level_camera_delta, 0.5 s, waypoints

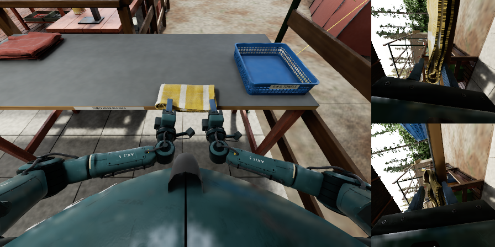R 106 449 436, 0 4 100, 2 100 -4, 43. L -67 440 431, -1 4 100, -21 98 -4, 43. Base. Head 0 52. Camera 1242, 0 79 62, 100 0 0

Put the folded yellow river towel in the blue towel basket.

R500499500499501500488 L500503500500500499488
